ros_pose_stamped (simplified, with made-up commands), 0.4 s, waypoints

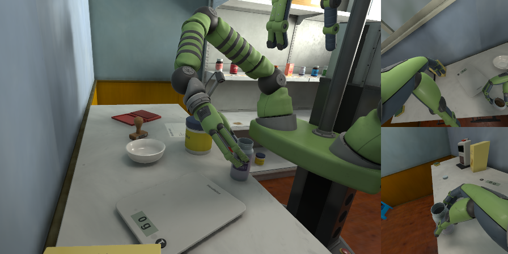R 535 84 67, -54 46 -71, 65 76 0, 50, tips 15 8 147, 23 73 144, 6 73 144. L 582 221 330, 0 0 -100, -100 0 0, 118, tips 15 27 141, 23 -110 144, 6 -110 144. Camera 930 441 318, -52 -78 -35, -84 53 7
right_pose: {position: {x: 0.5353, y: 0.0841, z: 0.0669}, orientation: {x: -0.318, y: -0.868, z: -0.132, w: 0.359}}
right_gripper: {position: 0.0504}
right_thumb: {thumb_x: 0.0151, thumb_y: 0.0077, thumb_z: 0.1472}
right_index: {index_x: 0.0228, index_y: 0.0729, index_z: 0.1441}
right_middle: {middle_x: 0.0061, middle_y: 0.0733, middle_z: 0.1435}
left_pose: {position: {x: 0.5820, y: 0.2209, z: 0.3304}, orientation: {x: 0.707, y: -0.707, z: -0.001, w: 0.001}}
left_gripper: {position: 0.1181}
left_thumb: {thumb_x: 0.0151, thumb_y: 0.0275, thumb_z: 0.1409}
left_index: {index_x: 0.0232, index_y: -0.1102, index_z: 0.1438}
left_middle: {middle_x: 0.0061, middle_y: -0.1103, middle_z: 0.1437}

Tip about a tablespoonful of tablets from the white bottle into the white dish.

right_pose: {position: {x: 0.5552, y: 0.0581, z: 0.1322}, orientation: {x: -0.315, y: -0.869, z: -0.130, w: 0.360}}
right_gripper: {position: 0.0356}
right_thumb: {thumb_x: 0.0152, thumb_y: 0.0178, thumb_z: 0.1482}
right_index: {index_x: 0.0218, index_y: 0.0634, index_z: 0.1416}
right_middle: {middle_x: 0.0060, middle_y: 0.0669, middle_z: 0.1415}
left_pose: {position: {x: 0.5819, y: 0.2207, z: 0.3306}, orientation: {x: 0.707, y: -0.707, z: -0.001, w: 0.000}}
